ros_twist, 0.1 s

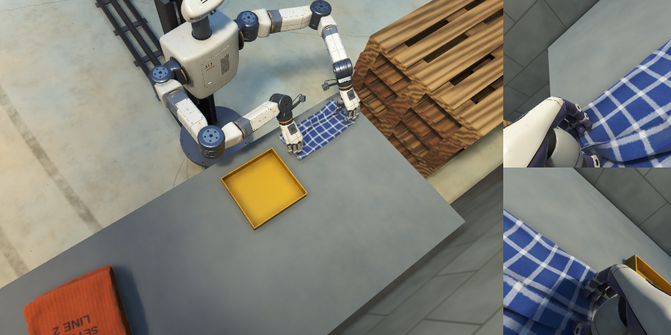R 548 58 816, -1 1 -100, 99 -14 -1, 36, tips 15 20 124, 21 72 125, 4 71 124, -12 72 122, -28 74 109. L 594 341 816, -2 0 -100, -99 14 2, 39, tips 15 -20 125, 21 -74 125, 4 -73 125, -12 -73 122, -27 -75 109. Base. Camera 881 -526 2006, -28 29 -91, 68 73 2

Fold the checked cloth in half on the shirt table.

right_twist: {linear: {x: 0.002, y: 0.002, z: 0.015}, angular: {x: 0.00, y: 0.00, z: 0.00}}
right_gripper: {position: 0.039}
right_thumb: {thumb_x: -0.003, thumb_y: 0.018, thumb_z: -0.001}
right_index: {index_x: 0.000, index_y: -0.010, index_z: -0.001}
right_middle: {middle_x: 0.000, middle_y: 0.000, middle_z: 0.000}
right_ring: {ring_x: 0.000, ring_y: -0.025, ring_z: 0.000}
right_little: {little_x: -0.002, little_y: -0.025, little_z: 0.000}
left_twist: {linear: {x: 0.002, y: -0.001, z: 0.016}, angular: {x: 0.00, y: 0.00, z: 0.00}}
left_gripper: {position: 0.040}
left_thumb: {thumb_x: 0.000, thumb_y: 0.000, thumb_z: 0.000}
left_index: {index_x: 0.000, index_y: 0.000, index_z: 0.000}
left_middle: {middle_x: 0.000, middle_y: 0.000, middle_z: 0.000}
left_ring: {ring_x: 0.000, ring_y: 0.000, ring_z: 0.000}
left_little: {little_x: 0.000, little_y: 0.000, little_z: 0.000}
cmd_vel: {linear: {x: 0.000, y: 0.000}, angular: {z: 0.00}}
